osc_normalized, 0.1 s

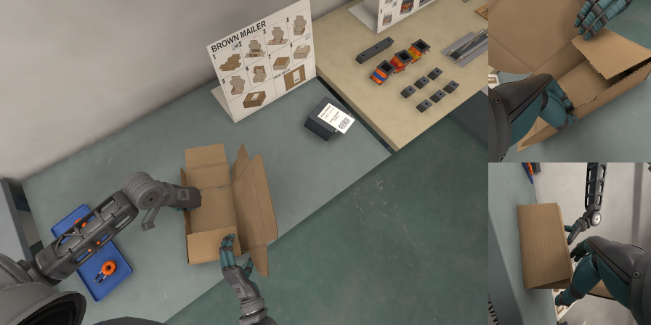R 227 47 863, 86 25 -45, 3 85 53, 85, tips 15 -3 124, 21 97 125, 4 97 125, -13 97 122. L 264 252 841, -11 17 -98, -58 79 20, 0, tips 15 -31 123, 20 -42 123, 3 -44 123, -12 -44 121. Base. Head 26 69. Camera 211 25 1619, 33 16 -93, 44 -90 0

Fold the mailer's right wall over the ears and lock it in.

[-0.008, 0.018, 0.002, 0.003, -0.008, 0.021, -0.75, 0.000, 0.000, 0.000, 0.000, 0.000, 0.000, 0.000, 0.000, 0.000, 0.000, 0.000, 0.000, 0.000, 0.000, 0.000, 0.000, 0.000, 0.000, 1.00, 0.000, 0.000, 0.000, 0.000, 0.000, 0.000, 0.000, 0.000, 0.000, 0.000, 0.000, 0.000, 0.000, 0.000, 0.000, 0.000, 0.000]
